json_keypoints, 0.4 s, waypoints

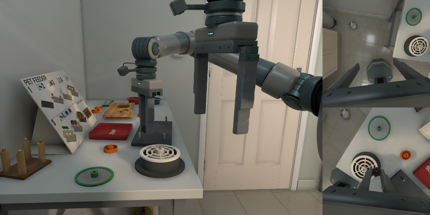R 601 -366 119, -1 0 -100, 21 -98 -1, 30. L 562 -12 248, 0 0 -100, 0 -100 0, 128. Camera 816 370 366, -33 -92 -22, -94 34 1
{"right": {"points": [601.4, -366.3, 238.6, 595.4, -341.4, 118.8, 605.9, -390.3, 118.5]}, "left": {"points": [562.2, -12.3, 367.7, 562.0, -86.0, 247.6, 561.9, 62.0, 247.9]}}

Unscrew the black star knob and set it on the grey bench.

{"right": {"points": [635.6, -424.0, 220.3, 636.5, -414.2, 100.3, 634.4, -434.1, 100.3]}, "left": {"points": [561.8, -11.6, 368.6, 561.7, -85.5, 248.5, 561.6, 62.5, 248.6]}}
